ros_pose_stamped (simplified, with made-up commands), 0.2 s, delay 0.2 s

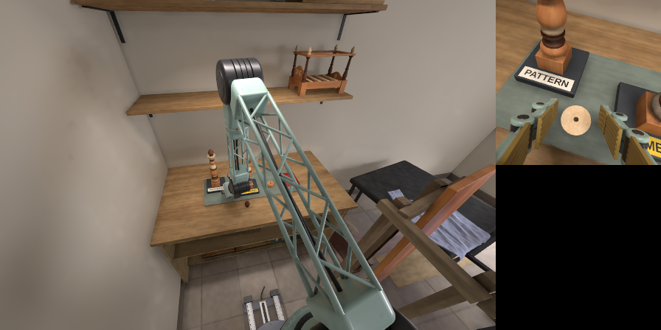R 853 136 78, 63 10 -77, 16 -99 0, 70. Base. Camera 64 191 934, 76 -17 -63, -22 -98 0
pose: {position: {x: 0.8534, y: 0.1358, z: 0.0777}, orientation: {x: -0.937, y: -0.077, z: -0.341, w: 0.027}}
gripper: {position: 0.0704}
base: {forward: 0.0000, left: 0.0000, turn_left: 0.000}

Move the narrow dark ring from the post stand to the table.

pose: {position: {x: 0.8470, y: 0.1020, z: 0.1564}, orientation: {x: -0.938, y: -0.059, z: -0.342, w: 0.019}}
gripper: {position: 0.0484}
base: {forward: 0.0001, left: 0.0000, turn_left: 0.000}
